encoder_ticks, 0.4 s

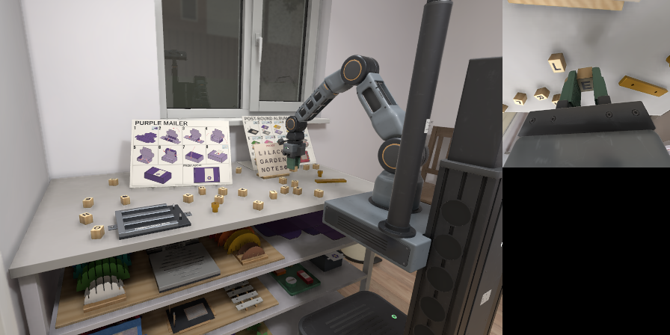R joints -10 29 104 0 47 -4, 508 76 814, 0 0 -100, 23 -97 0, 22. Torso joints 388. Base. Camera -448 830 1119, 84 -47 -26, -48 -88 3
1939,2383,3230,2048,2580,2003,22,388,0,0,2048

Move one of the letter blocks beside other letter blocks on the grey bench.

1791,2392,3238,2051,2563,2282,17,388,0,0,2048
